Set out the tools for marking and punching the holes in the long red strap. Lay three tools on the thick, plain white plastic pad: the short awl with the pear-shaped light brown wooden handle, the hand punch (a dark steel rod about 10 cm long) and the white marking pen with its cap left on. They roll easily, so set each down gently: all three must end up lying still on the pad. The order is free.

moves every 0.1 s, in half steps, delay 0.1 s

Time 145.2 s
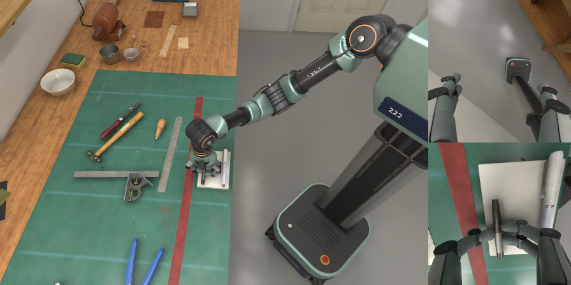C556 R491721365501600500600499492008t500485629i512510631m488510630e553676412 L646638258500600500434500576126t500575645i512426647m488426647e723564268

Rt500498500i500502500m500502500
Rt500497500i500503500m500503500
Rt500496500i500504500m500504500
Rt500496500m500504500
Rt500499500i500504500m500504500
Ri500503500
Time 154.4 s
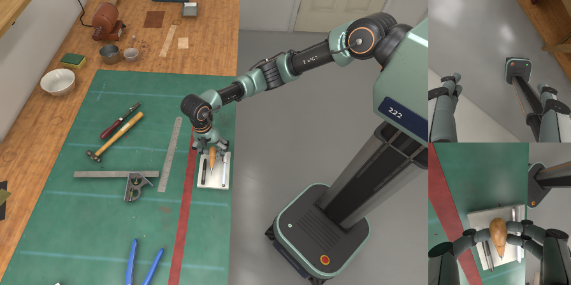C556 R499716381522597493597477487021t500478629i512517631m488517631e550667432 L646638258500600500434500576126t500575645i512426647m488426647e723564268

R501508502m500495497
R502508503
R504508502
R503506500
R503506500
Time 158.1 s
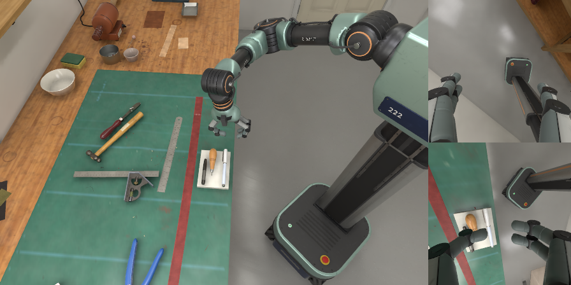C556 R515692385521597493597478488035t500473629i512526631m488526630e546645454 L646638258500600500434500576126t500575645i512426647m488426647e723564268

R518484505
hold
hold
hold
hold
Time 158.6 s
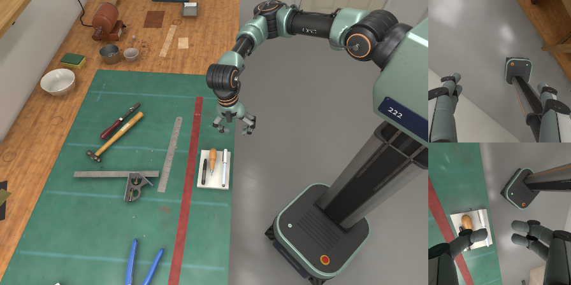C556 R518689386522597493597477487035t500473629i512526631m488526630e545633459 L646638258500600500434500576126t500575645i512426647m488426647e723564268

hold
R504500502
hold
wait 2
R501498502
hold
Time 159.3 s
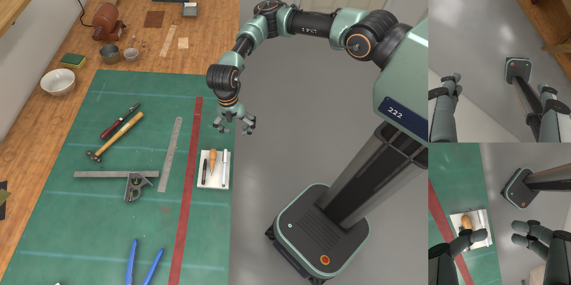C556 R518689386522597493597477487035t500473629i512526631m488526630e545633460 L646638258500600500434500576126t500575645i512426647m488426647e723564268

hold
hold
hold
hold
hold
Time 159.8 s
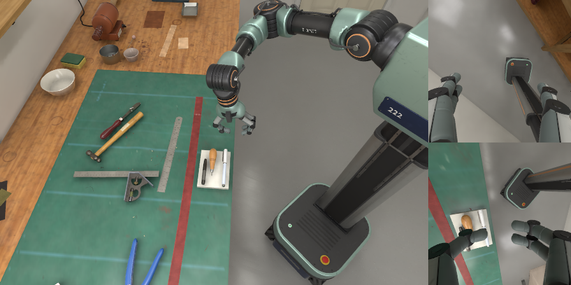C556 R518689386522597493597477487035t500473629i512526631m488526630e545633459 L646638258500600500434500576126t500575645i512426647m488426647e723564268

hold
hold
hold
hold
hold
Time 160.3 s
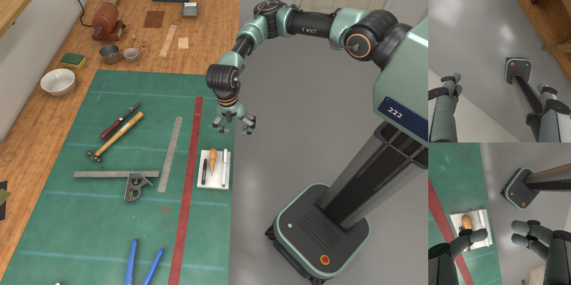C556 R518689386522597493597477487035t500473629i512526631m488526630e545633459 L646638258500600500434500576126t500575645i512426647m488426647e723564268

done
